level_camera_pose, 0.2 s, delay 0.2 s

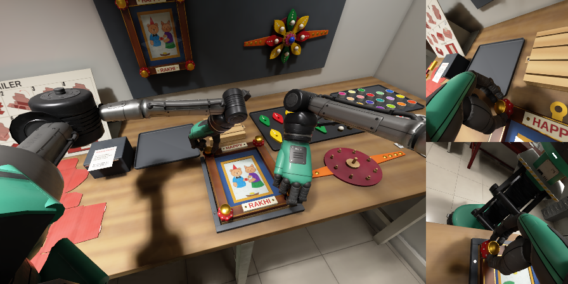R 172 420 258, 0 100 1, -26 1 -97, 23, tips 15 27 125, 24 65 126, 6 66 126, -10 40 66, -21 39 60. L -49 419 433, 0 100 0, 85 0 -53, 26, tips 15 -26 124, 24 -66 125, 7 -67 125, -10 -40 66, -21 -39 60. Base. Head 30 35. Camera 480, -5 67 74, 100 7 0
R543605315500600501474501403023t500500500i500500500m500500500r500500500l500500500 L488605358500600500585500447026t500500500i500500500m500500500r500500500l500500500 B500500500 E500500

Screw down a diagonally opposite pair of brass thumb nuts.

R543605314500600500470500405006t501511497i499493498m500494498r500500499l500500499 L488605358500600500583500444020t500501500i500506500m500507501r500500499
